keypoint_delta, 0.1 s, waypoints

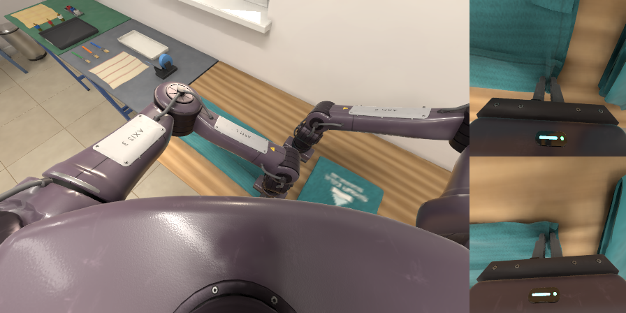R 251 648 300, 0 100 0, 80 0 -60, 9. L 123 648 136, 1 100 -1, 80 -1 -60, 10. Base. Camera 664, 0 90 44, 100 0 0

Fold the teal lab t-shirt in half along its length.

R500503500504499497497499502 L500503500495500504502499498 B500500500
